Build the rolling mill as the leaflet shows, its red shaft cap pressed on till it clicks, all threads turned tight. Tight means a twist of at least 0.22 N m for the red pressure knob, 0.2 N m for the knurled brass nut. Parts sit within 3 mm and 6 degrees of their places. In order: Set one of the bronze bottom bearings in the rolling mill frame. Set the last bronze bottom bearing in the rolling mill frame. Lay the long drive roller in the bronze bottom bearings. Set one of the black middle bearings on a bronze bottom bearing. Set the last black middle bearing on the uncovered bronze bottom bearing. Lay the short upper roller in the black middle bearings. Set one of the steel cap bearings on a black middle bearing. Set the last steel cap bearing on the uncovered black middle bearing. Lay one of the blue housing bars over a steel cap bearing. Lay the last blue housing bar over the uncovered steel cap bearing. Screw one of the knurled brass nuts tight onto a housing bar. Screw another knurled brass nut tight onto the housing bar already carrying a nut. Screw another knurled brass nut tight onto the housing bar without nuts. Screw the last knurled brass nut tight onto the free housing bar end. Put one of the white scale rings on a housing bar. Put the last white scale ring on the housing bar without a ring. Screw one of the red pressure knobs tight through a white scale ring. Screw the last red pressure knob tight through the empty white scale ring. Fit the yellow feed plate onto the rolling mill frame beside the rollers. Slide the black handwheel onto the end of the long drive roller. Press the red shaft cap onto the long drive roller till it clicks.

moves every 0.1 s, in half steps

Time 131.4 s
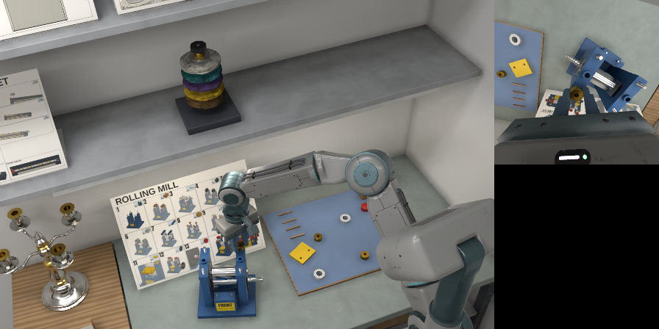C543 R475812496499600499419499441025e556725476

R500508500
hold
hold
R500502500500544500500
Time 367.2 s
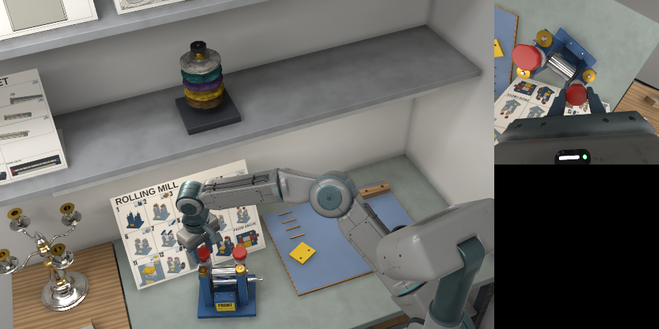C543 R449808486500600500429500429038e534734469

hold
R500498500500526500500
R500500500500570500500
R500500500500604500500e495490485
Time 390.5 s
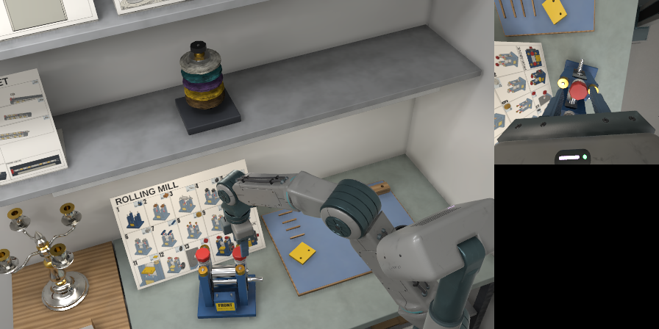C543 R479802488499600501539501408049e539708435

R578530536504432493500
R563532539506424493505
R559532540506422493500
R557532540506422493504
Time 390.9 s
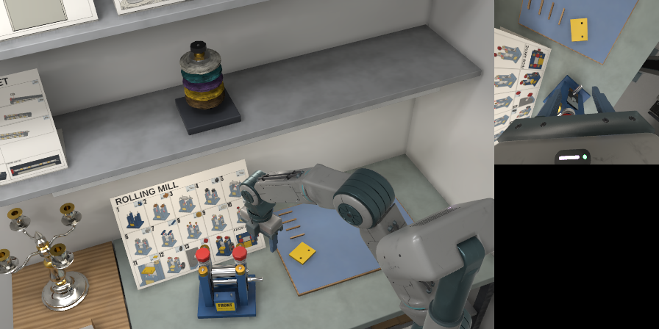C543 R493809496503600505578501438059e545706439

R555534542507422495500
R555534540507422497504
R557532540509422498500
R555532540508422500504
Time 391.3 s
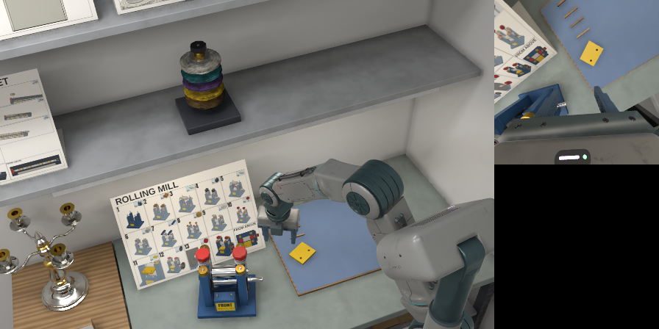C543 R503815503501599511598501481067e551705444

R553532539508422500500
R553532539508422502504
R553532539508422502500
R552534537507426504503
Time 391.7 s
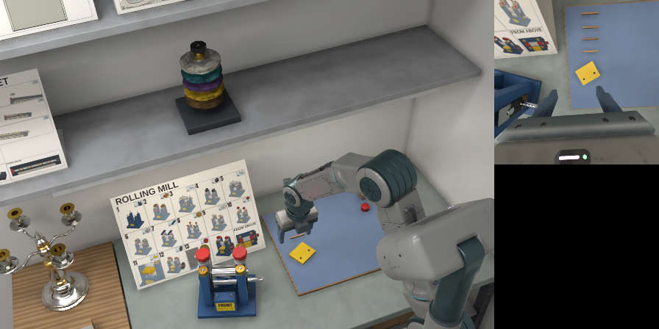C543 R515822512492598516591501541075e559705452

R545540531505434503500
R534554523504448503500
R522570515502468502500
R511572506502484500500
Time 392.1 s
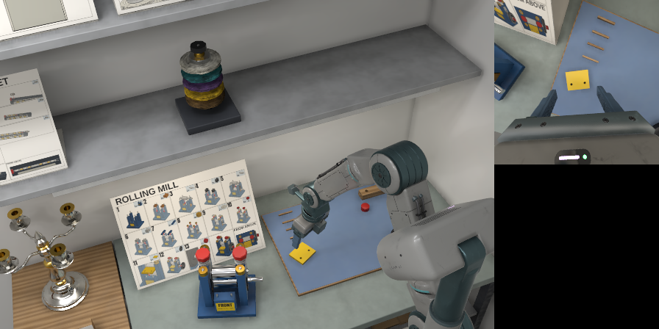C543 R522833517485598515570500571078e567709463

R504556503
R500534500
R500518500500500500500
R500508500
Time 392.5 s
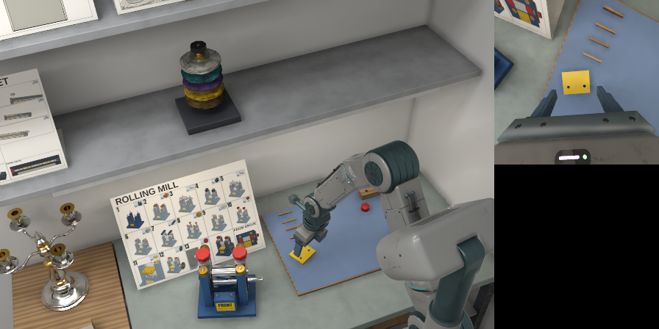C543 R523841518484598515568500573078e564713468

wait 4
R500500500
hold
hold
R500510498
R500522498
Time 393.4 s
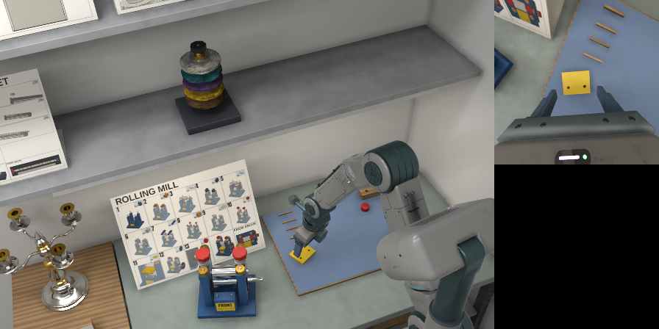C543 R523842518484598515568500573078e564714468

R503538496
R502548498500502502500
R500542498
R500528500
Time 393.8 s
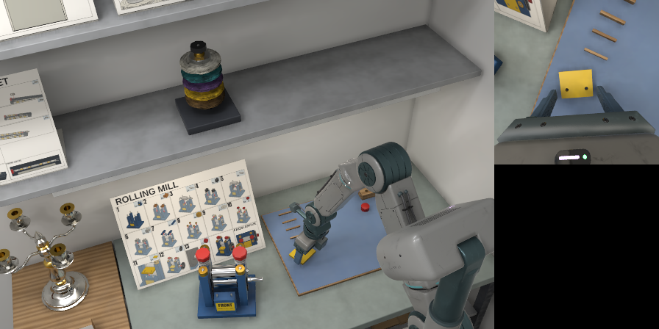C543 R523850517484598515569501572078e562719473

R500514500
hold
R500502500
hold
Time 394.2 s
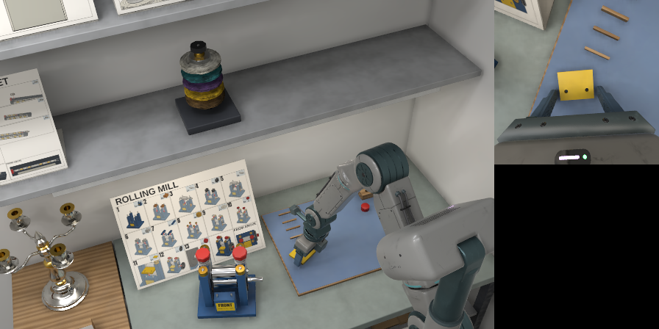C543 R523852517484598515569501572078e561720474

hold
hold
R502500500500500500460
R502500500500500500460
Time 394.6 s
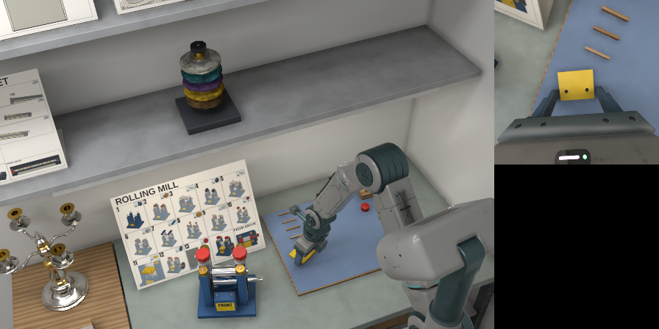C543 R523852517484598515569500572076e561720474

R500500500500500500460
R500500500500500500490
R500498500500500500490
R500484500500500500490
R498464498
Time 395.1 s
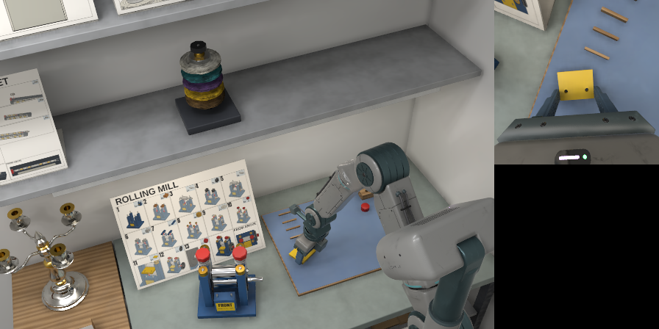C543 R523852517484598515569500572065e561719473

R488434489500504500500
R474412478500508500500
R452398464500514500500
R440398453500518498500
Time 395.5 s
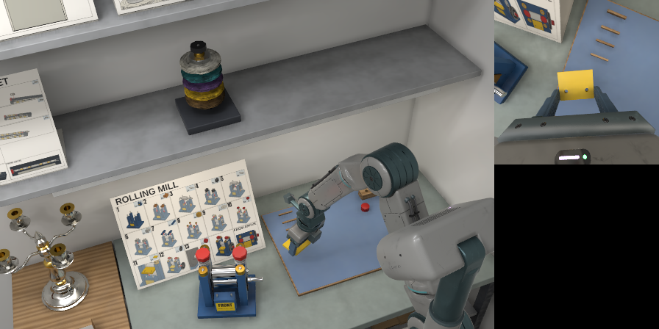C543 R518836513484598516573501569065e562710462

R431400445498520498500
R429404445498518500500
R428408443500518500500
R426412442500516500500
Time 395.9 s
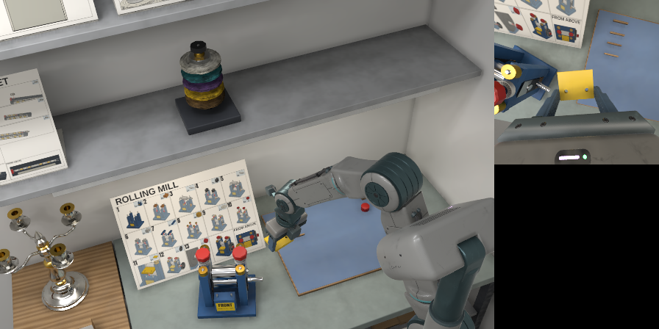C543 R504816502487598517581501558065e559702445

R429424445500514500500
R438438453500512500500
R454456464500508500500
R463466472500506500500
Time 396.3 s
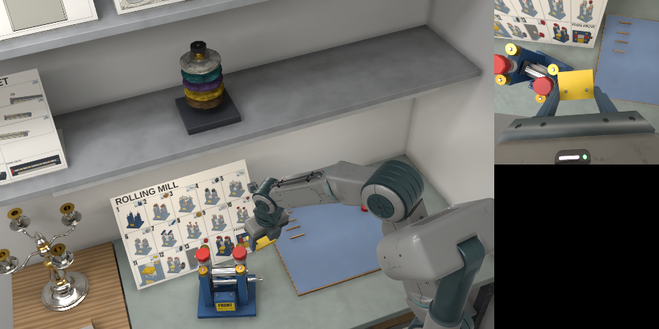C543 R491802491489598518586500551065e558700436

R456464467500510500500
R440456455500516500500
R422452441500526500500
R419458439500532500500
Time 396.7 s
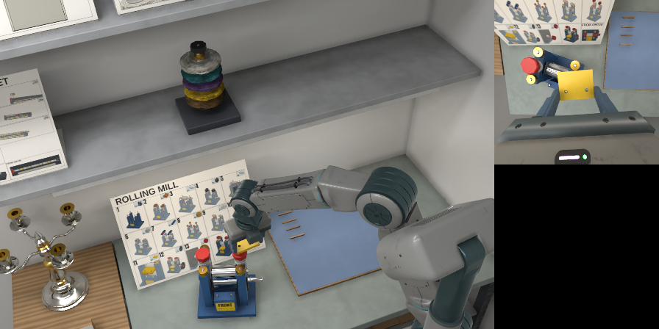C543 R478794482492598519592500538065e554700432

R434472452500532500500
R452486466500528500500
R466498477500526500500
R470510478500526500500
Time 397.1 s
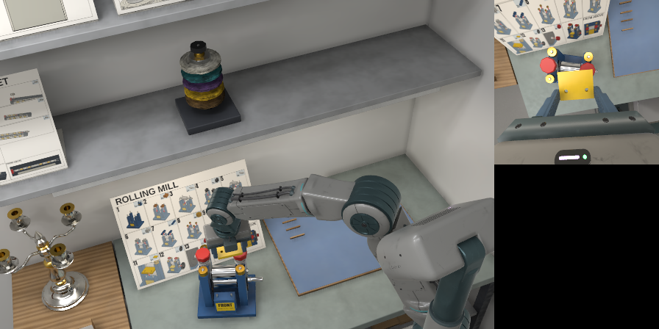C543 R469791475496598520598500522065e547703430

R468536477500528500500
R466562475500528500500
R473584482500522500500
R484590489500512502500
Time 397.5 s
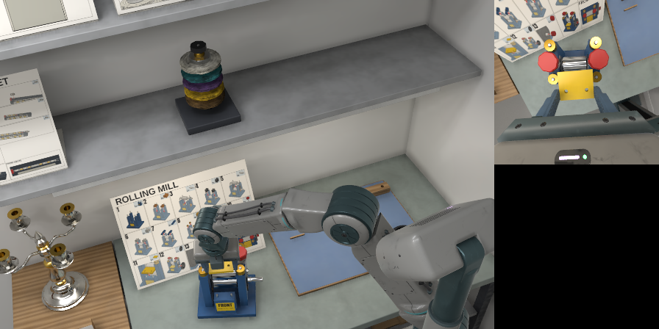C543 R463805470500598520600499502065e537708429

R493588494500506502500
R499584496
R498582498
R500578500
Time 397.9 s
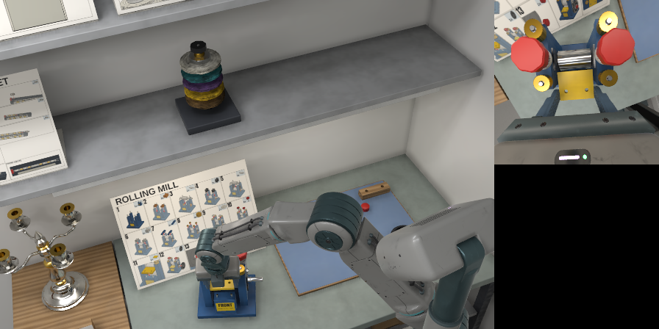C543 R462822470500598520600500500065e530714430

R502562500
R502542500
R500522498
R500510500
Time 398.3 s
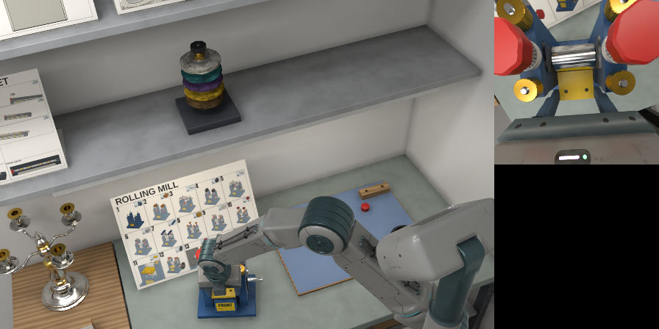C543 R462830470500598520600500500065e526718431

hold
hold
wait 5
R500502500502502500500
R500506500504502501500
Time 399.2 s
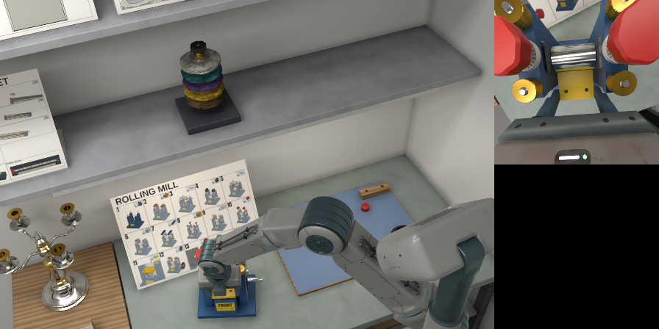C543 R462830470500598520600500500065e526718431

R500510498
R500510498
R502510500
R502510502
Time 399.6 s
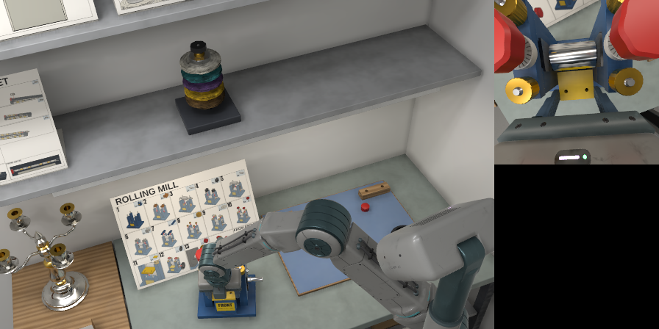C543 R462832470500598522600501500065e524719431

R500510502
R500508500
R500506500
hold
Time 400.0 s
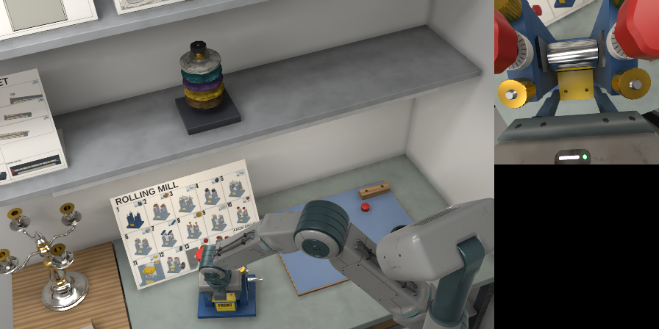C543 R462834470499598522600501500065e524720431

hold
hold
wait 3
R502502500500500500510
R502502500500500500508
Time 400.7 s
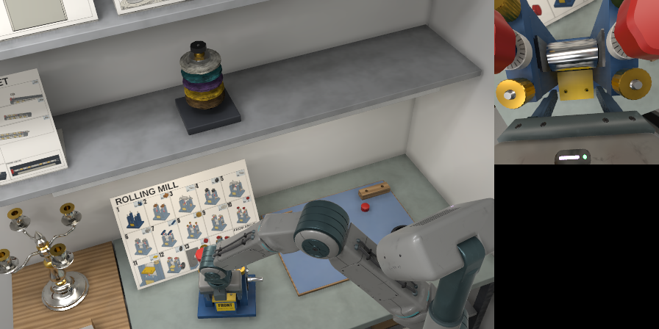C543 R462834470499598522600501500075e524720431

R500498500
R500482500
R500464500
R500436500
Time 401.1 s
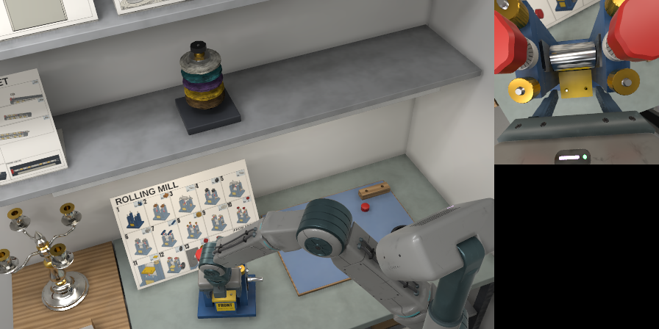C543 R462830470499598522600501500073e525718431

R500416500
R500404500
R502408500
R510430500
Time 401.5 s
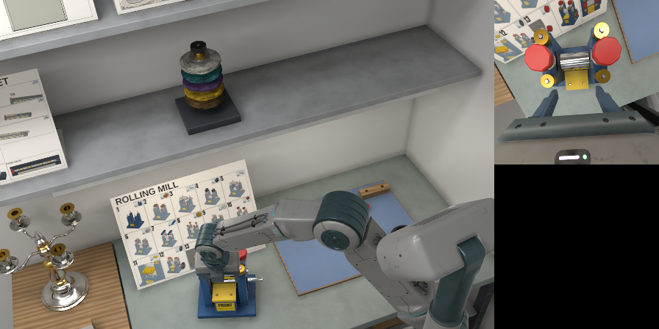C543 R462814470499598522600501500073e533711429

R523454498
R555478499
R587490501
R617502505498498500500
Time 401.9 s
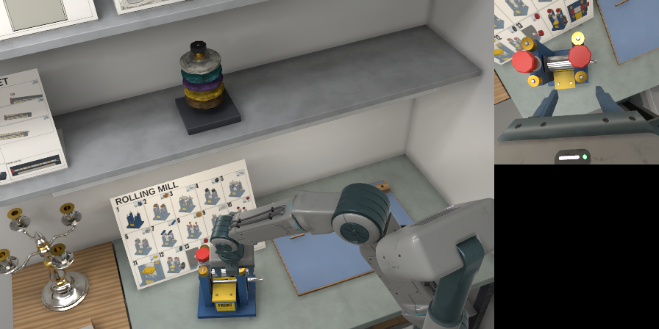C543 R475807470499598522600501500073e542705427

R629506510494496499503
R633512521488492498500
R628518532482488498504
R623526545476482497500
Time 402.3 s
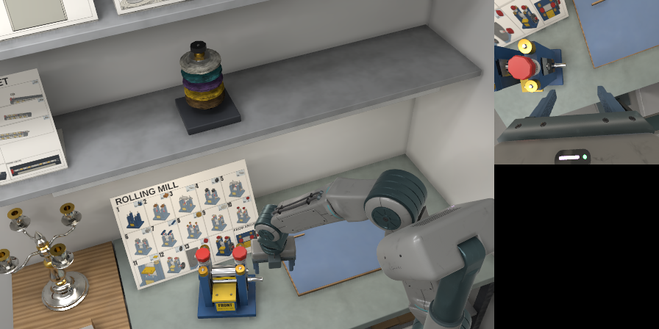C543 R501810475498599513600501507080e557698428

R618530552472478496504
R615532558471476494500
R617532558471476494504
R616532560471476494500
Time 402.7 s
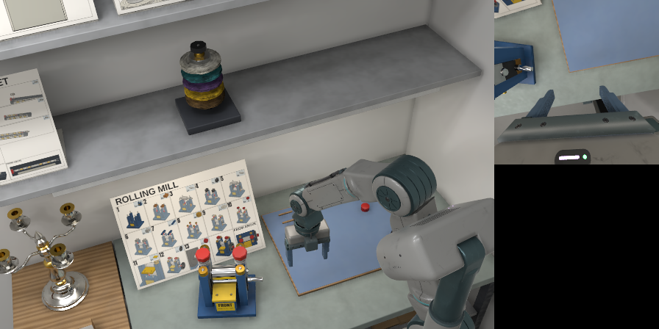C543 R524817486501600493597501523088e564698438

R616532560471474492504
R616532560469474490500
R618532561472474488504
R618532561472476486500
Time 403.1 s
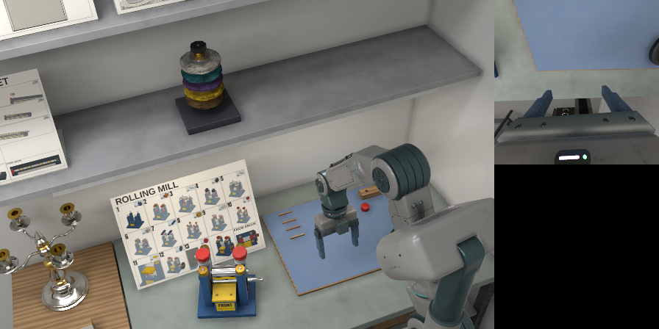C543 R548823499510596474592501540096e566704454

R620530561472476486504
R620530561473476484500
R620530561475476485504
R620528561475476483500
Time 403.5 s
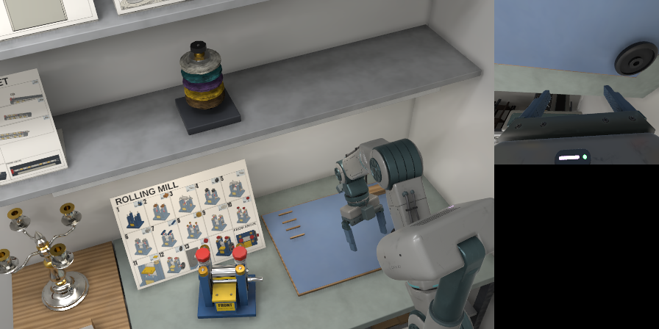C543 R569829509523589461585501552104e568715471

R620528563477474481503
R620528565477474481500
R616528562479476482500
R600524553481480482500
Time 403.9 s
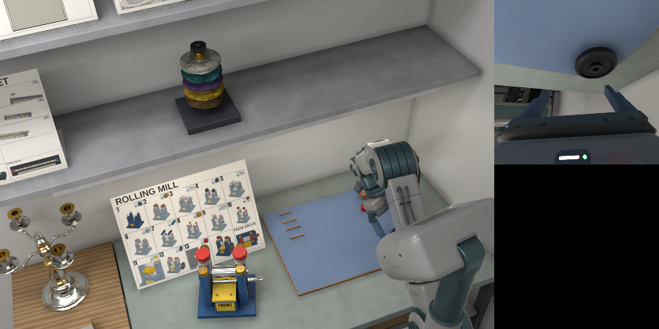C543 R596835524543577452574501567107e571729485

R575522542487484485500
R542522525494490491500
R518522512
R504518503500498498500
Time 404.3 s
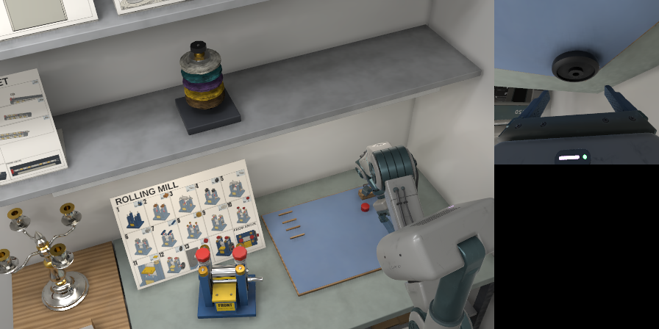C543 R604839528550572451570500572107e573738492

R502510500
R500504500
hold
hold
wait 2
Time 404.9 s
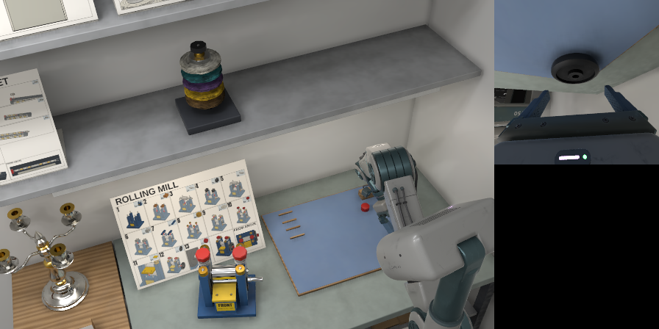C543 R604840528550571451570500572107e572739492

R498512502
R497524504
R497540505500498500500
R497548504
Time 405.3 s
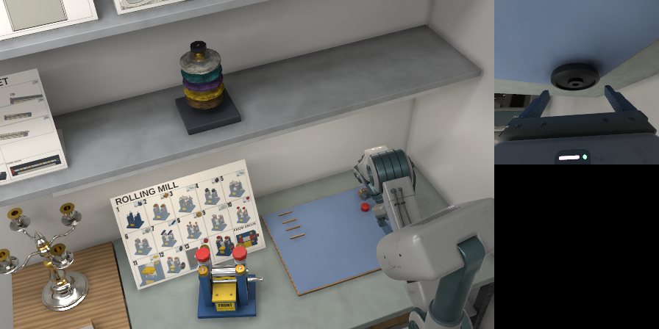C543 R603846529551571452569500572107e572742494

R498544500
R500532500
R500516500
R500508500
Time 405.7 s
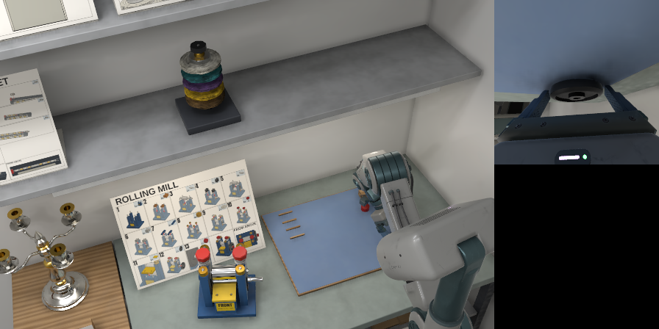C543 R603851529551571452569500572107e571746496

hold
hold
hold
R500500500500500500460
R500500500500500500460
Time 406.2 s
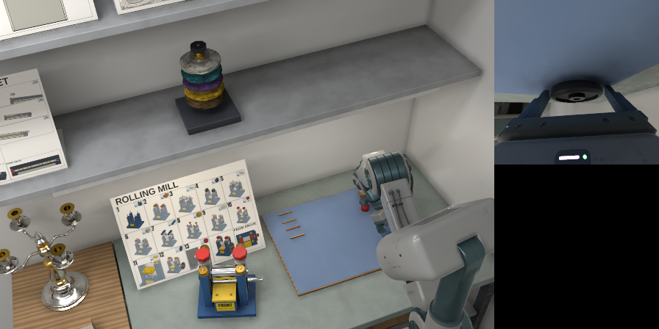C543 R603852529551571452569500572099e571747496

R500500500500500500460
R500500500500500500490
R500492500500500500490
R500476500500500500490
R494454499502500502500
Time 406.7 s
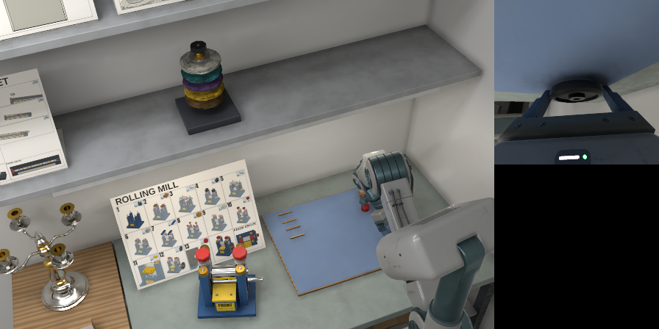C543 R603850529551572452569500572099e571745496

R483432494505496505500
R462432486510492512500
R437450477516488520500
R413476468523482527500
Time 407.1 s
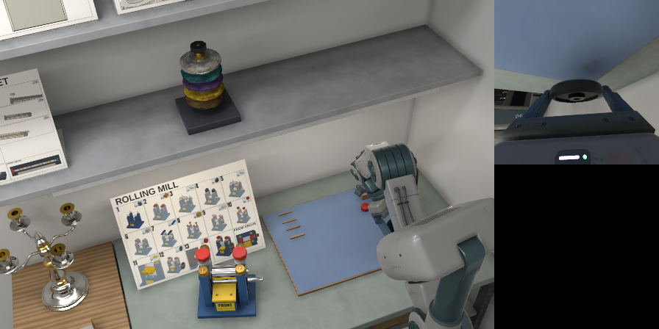C543 R596838526547579459565500576099e571731487

R391494462527478536500
R376500457528476542500
R370502455529476547500
R368500455527474548500
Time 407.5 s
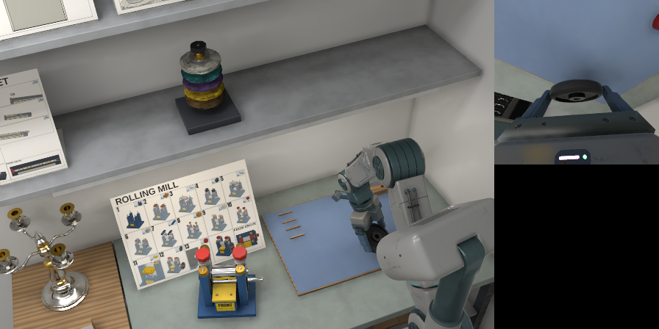C543 R573838518528595483552500585099e571716473

R367500453525474548500
R365498450523474549500
R365498450520474551500
R365496450518474553500
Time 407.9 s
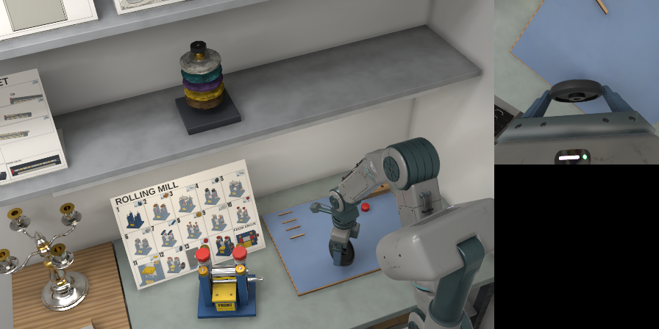C543 R546838508496600502535500594099e574708464

R365496450516474554500
R366494448514474554500
R366492446511474555500
R368492447507474555500
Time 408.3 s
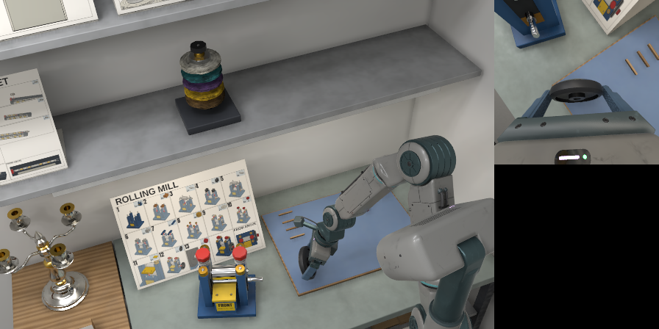C543 R519837497460592508518499598099e584710469

R373490450505476554500
R390490457503480547500
R415492465501484537500
R446500477501490525500
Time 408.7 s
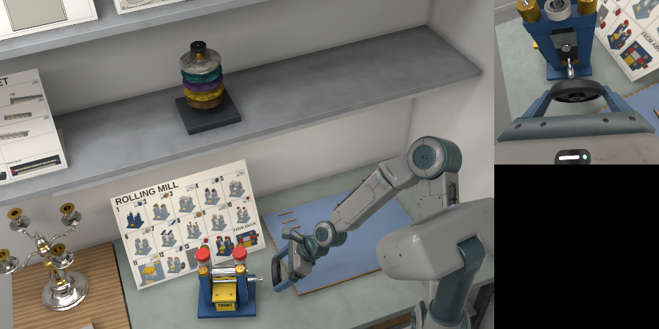C543 R499836489436576503504500600099e594726485

R471512490499494514500
R490516498
R498512502
hold
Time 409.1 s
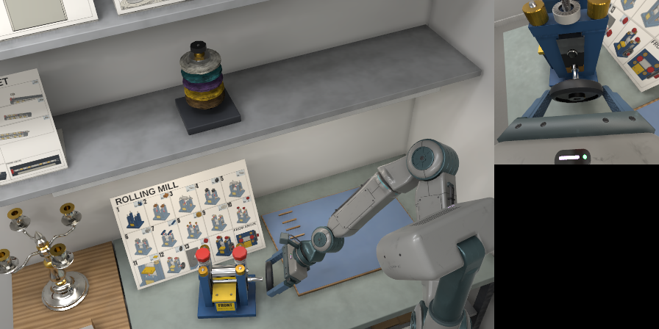C543 R494839487429571500500500600099e595733490

hold
R500500500
hold
R500500500502500502500
hold
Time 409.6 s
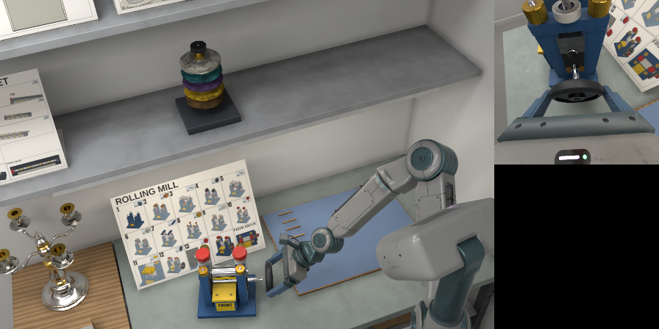C543 R493839487429571500501500600099e595733490

hold
hold
hold
R498498500
R496498501
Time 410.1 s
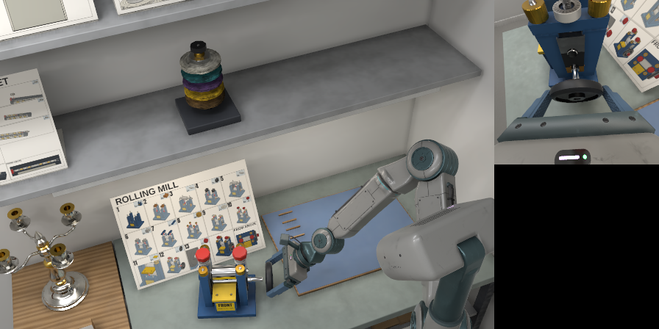C543 R493839487429570501501500600099e595734491

R494498501
R494500501
R492500500
R492498500
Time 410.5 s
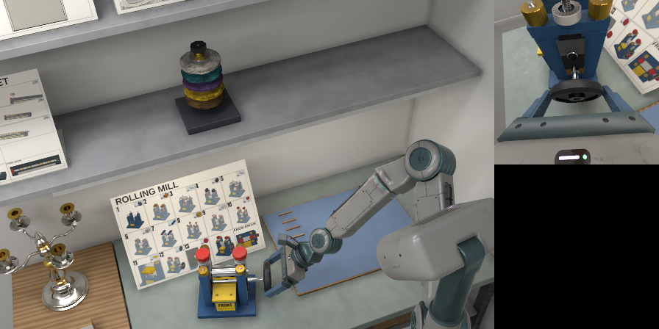C543 R492839487429570501500500600099e594734491

R490498500
R490498498
R488498500
R490498500
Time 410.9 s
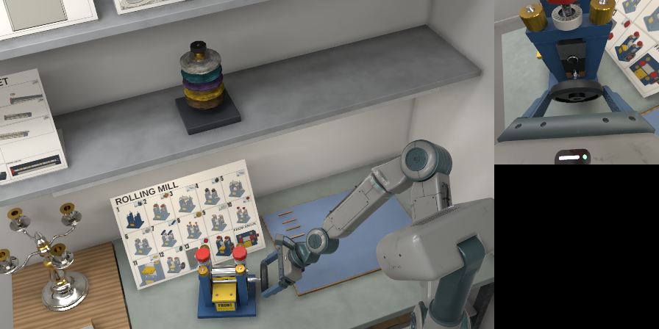C543 R490839487429570501501500600099e592734491

R490498500
R490498500
R490498500
R490498500
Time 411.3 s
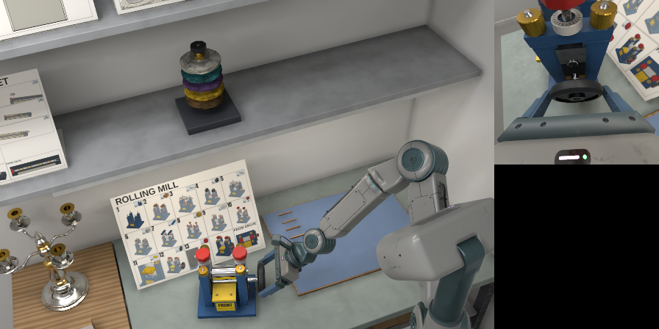C543 R487839487429570501501500600099e590734491

R490498500
R490498500
R490498500
R490498500
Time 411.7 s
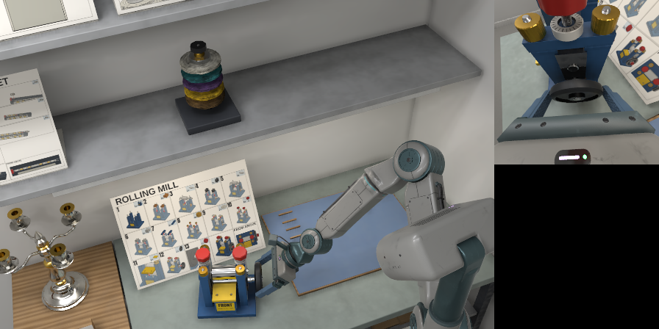C543 R485839487429570501500500600099e587734491

R490498500
R490498500
R490498500
R490498500
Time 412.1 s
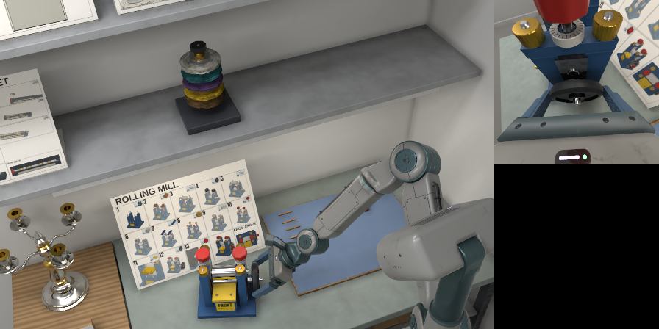C543 R483839487429570501501500600099e585734491

hold
hold
hold
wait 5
R498500500500500500511
